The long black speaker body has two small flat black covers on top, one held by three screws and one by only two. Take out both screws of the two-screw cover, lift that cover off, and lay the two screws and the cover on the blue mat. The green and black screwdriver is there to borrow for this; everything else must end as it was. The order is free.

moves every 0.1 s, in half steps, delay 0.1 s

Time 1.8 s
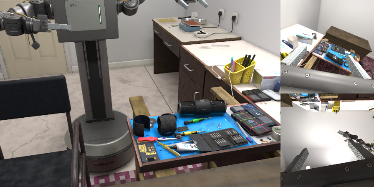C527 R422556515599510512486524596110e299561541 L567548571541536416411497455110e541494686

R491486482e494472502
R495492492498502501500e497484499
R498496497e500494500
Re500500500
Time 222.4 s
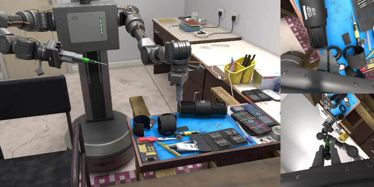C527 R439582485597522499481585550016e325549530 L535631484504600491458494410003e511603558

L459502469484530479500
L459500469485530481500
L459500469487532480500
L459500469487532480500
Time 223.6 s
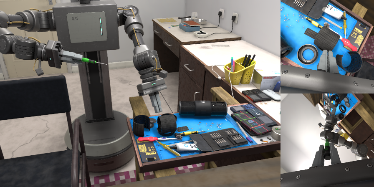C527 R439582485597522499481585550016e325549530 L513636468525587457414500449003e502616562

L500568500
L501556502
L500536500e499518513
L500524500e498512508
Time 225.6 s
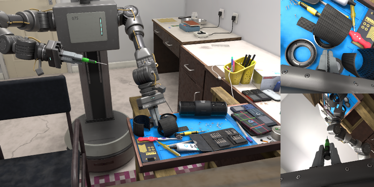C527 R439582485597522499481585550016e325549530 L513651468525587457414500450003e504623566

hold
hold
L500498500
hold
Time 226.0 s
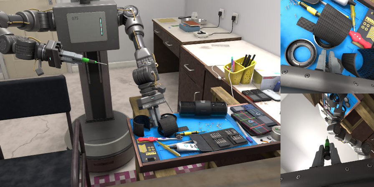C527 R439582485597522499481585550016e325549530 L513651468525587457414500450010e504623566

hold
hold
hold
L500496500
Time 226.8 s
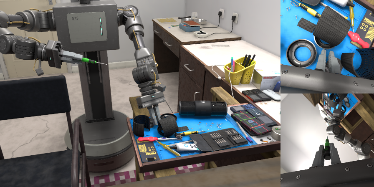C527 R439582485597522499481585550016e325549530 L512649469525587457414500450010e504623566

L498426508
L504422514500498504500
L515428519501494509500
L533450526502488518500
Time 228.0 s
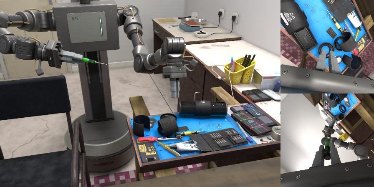C527 R439582485597522499481585550016e325549530 L533626484498592462435470430010e502616561

L567498526504478533540
L571500521504476533540
L575502516503478534540
L576502515503478534540
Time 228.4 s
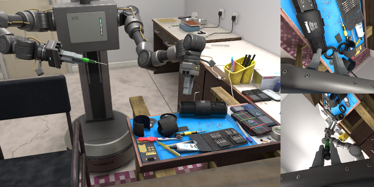C527 R439582485597522499481585550016e325549530 L547626490483591462455459421039e509611560

L575502514503478534532
L572504513503478534500
L570508512502478532500
L556520509502482525500
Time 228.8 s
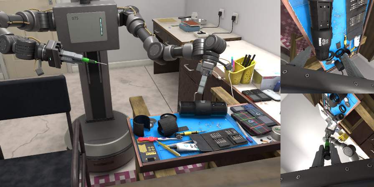C527 R439582485597522499481585550016e325549530 L562627492467586460478452415086e523601562

L540532507502488518500
L521536503501494509500
L508530502
L501518502
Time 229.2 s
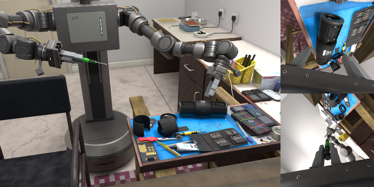C527 R439582485597522499481585550016e325549530 L570632494459581458493451413086e533596566

L500506500
hold
hold
L500500500
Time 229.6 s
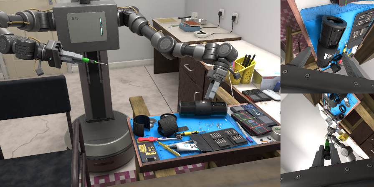C527 R439582485597522499481585550016e325549530 L570634494459581457493451413086e533597567

hold
hold
hold
hold
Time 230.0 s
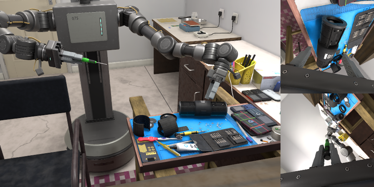C527 R439582485597522499481585550016e325549530 L570634494459581457493451413086e533597567

hold
hold
hold
hold
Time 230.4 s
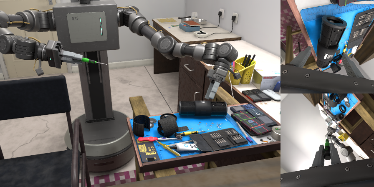C527 R439582485597522499481585550016e325549530 L570634494459581457493451413086e533597567

hold
hold
hold
hold
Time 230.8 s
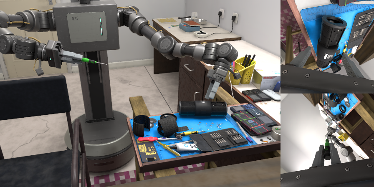C527 R439582485597522499481585550016e325549530 L570634494459581457493451413086e533597567

hold
hold
hold
hold
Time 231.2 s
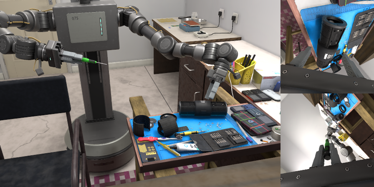C527 R439582485597522499481585550016e325549530 L570634494459581457493451413086e533597567

hold
hold
hold
hold
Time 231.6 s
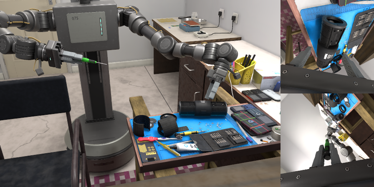C527 R439582485597522499481585550016e325549530 L570634494459581457493451413086e533597567

hold
hold
hold
hold
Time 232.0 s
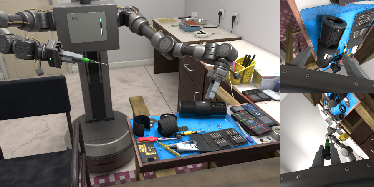C527 R439582485597522499481585550016e325549530 L570634494459581457493451413086e533597567

hold
hold
hold
hold
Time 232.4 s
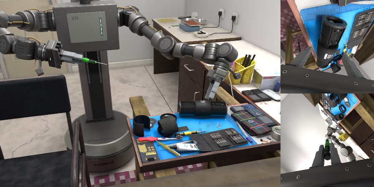C527 R439582485597522499481585550016e325549530 L570634494459581457493451413086e533597567

hold
hold
hold
hold
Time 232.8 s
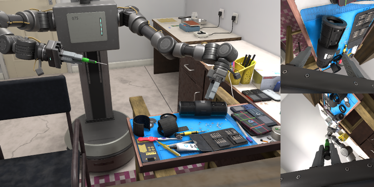C527 R439582485597522499481585550016e325549530 L570634494459581457493451413086e533597567

hold
hold
hold
hold
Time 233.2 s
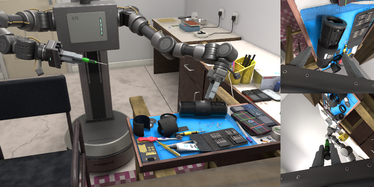C527 R439582485597522499481585550016e325549530 L570634494459581457493451413086e533597567

hold
hold
hold
hold
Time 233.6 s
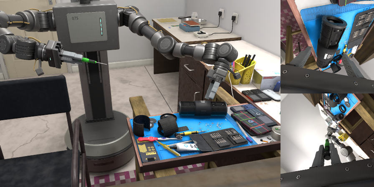C527 R439582485597522499481585550016e325549530 L570634494459581457493451413086e533597567

hold
hold
hold
hold
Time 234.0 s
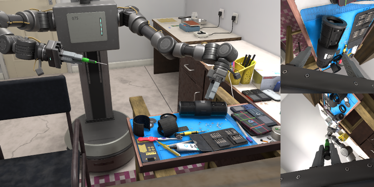C527 R439582485597522499481585550016e325549530 L570634494459581457493451413086e533597567

hold
hold
hold
hold
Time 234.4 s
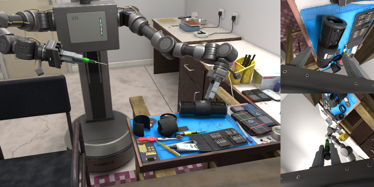C527 R439582485597522499481585550016e325549530 L570634494459581457493451413086e533597567

hold
hold
hold
hold
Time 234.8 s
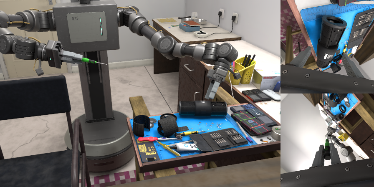C527 R439582485597522499481585550016e325549530 L570634494459581457493451413086e533597567

hold
hold
hold
hold
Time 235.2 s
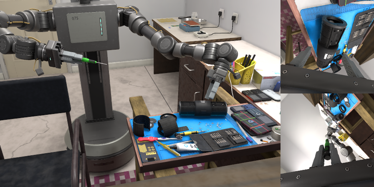C527 R439582485597522499481585550016e325549530 L570634494459581457493451413086e533597567

hold
hold
hold
hold
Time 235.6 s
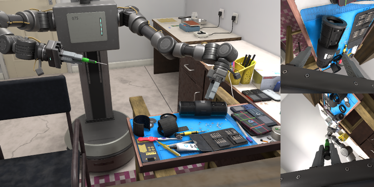C527 R439582485597522499481585550016e325549530 L570634494459581457493451413086e533597567

hold
hold
hold
hold
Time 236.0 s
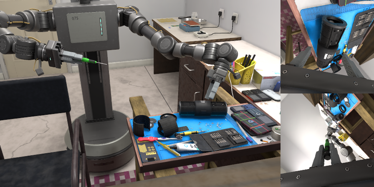C527 R439582485597522499481585550016e325549530 L570634494459581457493451413086e533597567

hold
hold
hold
hold
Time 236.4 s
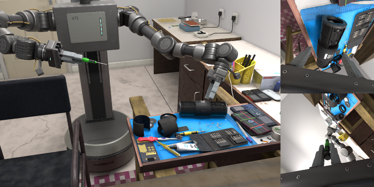C527 R439582485597522499481585550016e325549530 L570634494459581457493451413086e533597567

hold
hold
hold
hold
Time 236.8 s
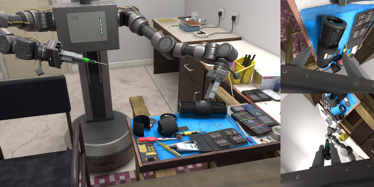C527 R439582485597522499481585550016e325549530 L570634494459581457493451413086e533597567

hold
hold
hold
hold
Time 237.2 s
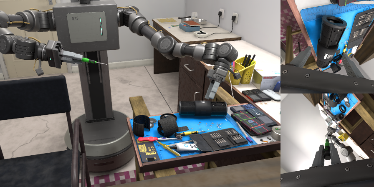C527 R439582485597522499481585550016e325549530 L570634494459581457493451413086e533597567

hold
hold
R500500500539508499500 L498504497500500500492
R500500500580518499500 L494512494
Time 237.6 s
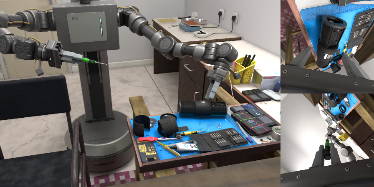C527 R439582485597522499481585550016e325549530 L570634494459581457493451413086e533597567

R500500500603524498500 L488524489498500501500
R500498500605524497500 L482532483
R500498500603524498500 L483536480
R500500500603524498500 L483536480
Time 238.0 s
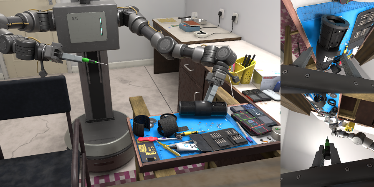C527 R439582485598522499492541591016e323554529 L568638492459580457493450414078e533598567

R498500501603524498500e493520500 L486530485
R498500501605524497500 L488522489
R500498500605524497500 L491514494
R500500500606524499500 L495508496500500500472
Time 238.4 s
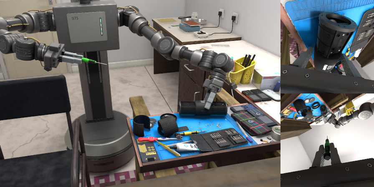C527 R439582485597522499508472596016e322558529 L566644489459580457493450414078e533598567

R500500500603524498500 L498504497
R500498500597522500500
R501500502565516498500e500508500
hold
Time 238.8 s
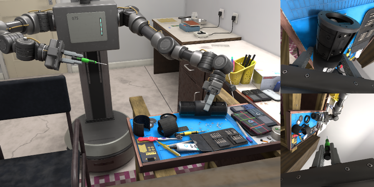C527 R439582485597523499520417553016e321564529 L565646488459580457493450414078e534598567

hold
R498496501500500500500
hold
hold
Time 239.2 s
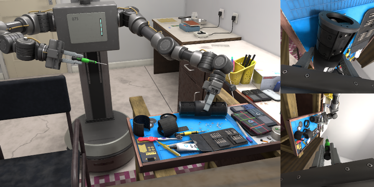C527 R439582485597522498521411541016e321564529 L565645488459580457493450414069e533598567

R500500500
hold
hold
hold
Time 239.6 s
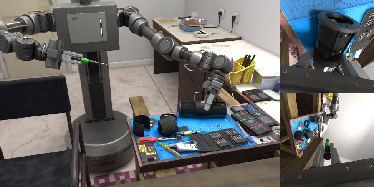C527 R438582485597523499521411541016e321564529 L565645488459580457493450414069e533598567

hold
hold
hold
hold
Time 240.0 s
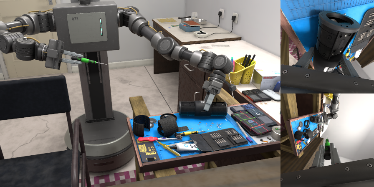C527 R439582485597523499521411541016e321564529 L565645488459580457493450414069e533599567

hold
hold
hold
hold
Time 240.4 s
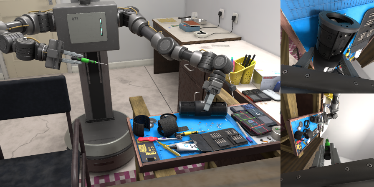C527 R439582485597523499521411541016e321564529 L565645488459580457493450414069e533599567

hold
hold
R500498500e500502500 L499500503e493496497
R500490500e500494500 L499492503e493490497
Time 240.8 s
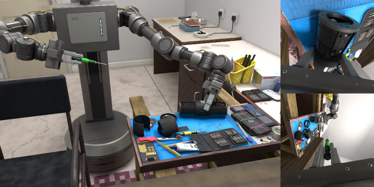C527 R439582485597523499521411541016e321564529 L565645488459580457493450414069e533599567

R500476500e500478500 L499478503e496476498
R499462503e500464500 L500458500e499464498
R499446503e500454500 L500442500e498456497
R499450503e500456500 L501442502e497456499
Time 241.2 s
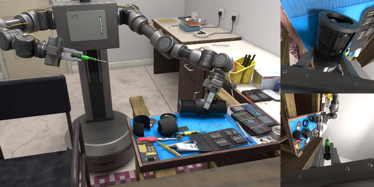C527 R439578485597523499521411541016e321560529 L565642488459580457493450413069e532595566

R498454501e500456500 L501448502e500458500
R500462500e500460500 L500458500e501460502
R500460500e500460500 L500458500e500460500
R498460501e500462500 L501458502e500460500
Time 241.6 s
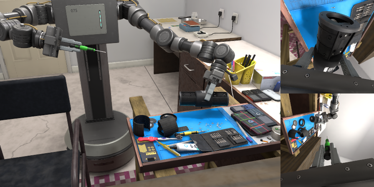C527 R439569485597523499521411541016e321551529 L565632488459580457493450414069e532587566

R498462501e500464500 L501458502e500462500
R498464501e500466500 L498462501e500464500
R498464501e500464500 L498462501e500462500
R498460501e500460500 L500458500e499458503
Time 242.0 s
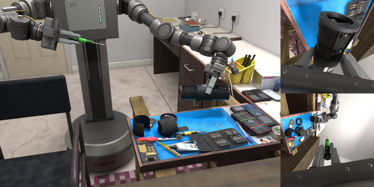C527 R439561485597523499521411541016e321544529 L565625488459580457493450414069e532579566

R498460501e500460500 L501456502e501458502
R499462503e500462500 L501460502e501460502
R499472503e502468499 L498470501e502464503
Re500482500 Le502476503
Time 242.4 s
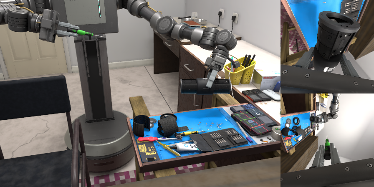C527 R439554485597523499521411541016e321536529 L565617488459580457493450414069e532571566

hold
hold
hold
hold
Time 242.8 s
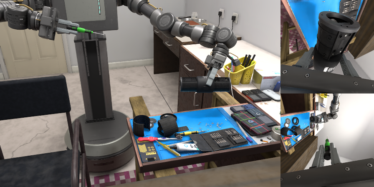C527 R439552485597523499521411541016e321534529 L565616488459580457493450414069e532568567

hold
hold
R500498500
hold
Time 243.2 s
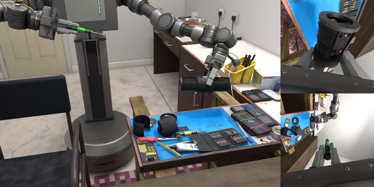C527 R439552485597523499521411541016e321534529 L565616488459580457493450414069e532568566

Le494494494
L501496502e493486493
Le495480492
Le503474493
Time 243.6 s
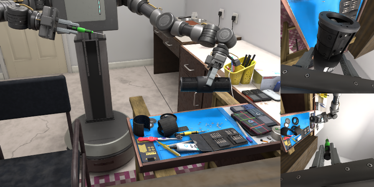C527 R439552485597523499521411541016e321534529 L565616488459580457493450414069e532567566

Le506468494
R499500503501500502500 L495498503500498500500e495486492
R499504503502498506500 L481498507500496500500e463528486
R500510504500498512500 L460504511500492500500e428578487
